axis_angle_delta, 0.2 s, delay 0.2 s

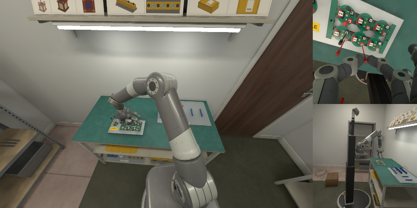R 550 316 148, 1 -11 -99, 10 -99 11, 5, tips 0 -14 175, 30 95 176, 0 14 178, -30 96 176. Base. Head -7 46. Camera 20 147 896, 69 -9 -72, -12 -99 0

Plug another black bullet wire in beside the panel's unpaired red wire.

position: 0.0 -0.1 2.2; rotation: 0.04 0.07 1.00 0.5; gripper: 1.1; thumb: 0.0 -0.4 0.0; index: 0.0 1.7 -0.9; middle: 0.0 0.2 0.0; ring: 0.0 1.7 -1.0
base: 0.0 0.0 0.0
